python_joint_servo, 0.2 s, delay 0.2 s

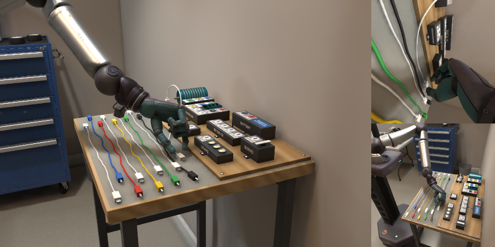R joints -47 81 -51 111 17 -20 4, 547 -116 847, 6 -73 -68, 100 8 0, 8, tips 15 30 124, 15 63 125, 6 44 75, -10 40 66, -21 39 60. Torso joints 751. Base. Camera 265 -842 1190, 36 87 -34, 92 -39 -2
arm.servo_j([-0.825, 1.413, -0.896, 1.935, 0.294, -0.343, 0.075])
arm.gripper.move(0.008)
arm.move_thumb(0.015, 0.030, 0.124)
arm.move_index(0.015, 0.063, 0.125)
arm.move_middle(0.006, 0.044, 0.075)
arm.move_ring(-0.010, 0.040, 0.066)
arm.move_little(-0.021, 0.039, 0.060)
torso.move(0.751)
base.move(0.000, 0.000, 0.000)

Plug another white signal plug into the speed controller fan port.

arm.servo_j([-0.820, 1.455, -0.886, 1.907, 0.317, -0.346, 0.083])
base.move(0.000, 0.000, 0.001)
